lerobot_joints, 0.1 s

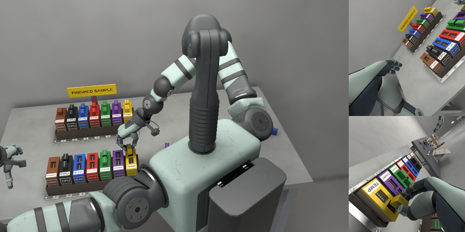R joints 126 20 51 122 22 7 -52, 416 14 976, 0 0 -100, 50 86 0, 12, tips 12 27 104, 20 50 105, 5 52 105, -9 36 47. L joints 156 80 42 106 66 -17 -89, 454 379 1074, 0 0 -100, -87 50 -1, 81, tips 13 27 93, 18 -105 93, 4 -106 95, -11 -106 91. Torso joints 755. Base. Camera -392 436 1873, 60 -47 -64, -62 -79 0
{"right_j1.pos": 125.6, "right_j2.pos": 20.3, "right_j3.pos": 50.5, "right_j4.pos": 121.8, "right_j5.pos": 22.1, "right_j6.pos": 6.8, "right_j7.pos": -52.2, "right_grip.pos": 14, "right_thumb_x.pos": 12.2, "right_thumb_y.pos": 26.5, "right_thumb_z.pos": 104.3, "right_index_x.pos": 20.5, "right_index_y.pos": 49.8, "right_index_z.pos": 105.4, "right_middle_x.pos": 5.3, "right_middle_y.pos": 51.8, "right_middle_z.pos": 104.7, "right_ring_x.pos": -9.0, "right_ring_y.pos": 36.1, "right_ring_z.pos": 46.7, "left_j1.pos": 156.1, "left_j2.pos": 79.8, "left_j3.pos": 42.3, "left_j4.pos": 106.1, "left_j5.pos": 66.0, "left_j6.pos": -17.0, "left_j7.pos": -89.3, "left_grip.pos": 100, "left_thumb_x.pos": 13.2, "left_thumb_y.pos": 27.3, "left_thumb_z.pos": 92.7, "left_index_x.pos": 17.7, "left_index_y.pos": -105.5, "left_index_z.pos": 93.1, "left_middle_x.pos": 3.7, "left_middle_y.pos": -106.0, "left_middle_z.pos": 94.9, "left_ring_x.pos": -10.9, "left_ring_y.pos": -106.3, "left_ring_z.pos": 91.3, "t1.pos": 755.0, "forward.pos": 0.0, "left.pos": 0.0, "turn_left.pos": 0.0}

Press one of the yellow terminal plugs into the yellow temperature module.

{"right_j1.pos": 124.9, "right_j2.pos": 21.1, "right_j3.pos": 50.1, "right_j4.pos": 123.3, "right_j5.pos": 22.1, "right_j6.pos": 10.6, "right_j7.pos": -49.0, "right_grip.pos": 0, "right_thumb_x.pos": 13.4, "right_thumb_y.pos": 37.0, "right_thumb_z.pos": 100.8, "right_index_x.pos": 19.2, "right_index_y.pos": 43.8, "right_index_z.pos": 103.3, "right_middle_x.pos": 5.2, "right_middle_y.pos": 47.2, "right_middle_z.pos": 102.8, "right_ring_x.pos": -8.5, "right_ring_y.pos": 35.6, "right_ring_z.pos": 47.0, "left_j1.pos": 156.1, "left_j2.pos": 79.8, "left_j3.pos": 42.3, "left_j4.pos": 106.1, "left_j5.pos": 66.0, "left_j6.pos": -17.0, "left_j7.pos": -89.3, "left_grip.pos": 100, "left_thumb_x.pos": 13.0, "left_thumb_y.pos": 27.3, "left_thumb_z.pos": 92.1, "left_index_x.pos": 17.7, "left_index_y.pos": -106.0, "left_index_z.pos": 93.1, "left_middle_x.pos": 3.7, "left_middle_y.pos": -106.1, "left_middle_z.pos": 94.8, "left_ring_x.pos": -10.8, "left_ring_y.pos": -106.4, "left_ring_z.pos": 91.2, "t1.pos": 755.0, "forward.pos": 0.0, "left.pos": 0.0, "turn_left.pos": 0.0}
